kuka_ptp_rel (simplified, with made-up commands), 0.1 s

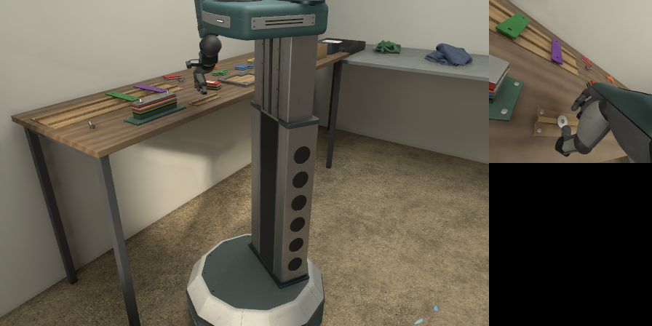R joints 92 70 125 -52 0, 62 -387 886, 0 0 -100, -3 -100 0, 22, tips 16 21 106, 17 72 108, 6 44 74. Torso joints 881. Base. Camera 521 1060 1325, -37 -81 -45, -91 41 -1

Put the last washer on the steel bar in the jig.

PTP_REL {A1 0.01, A2 0.27, A3 -0.19, A4 -0.08, A5 -0.01}
GRIP(22.2)
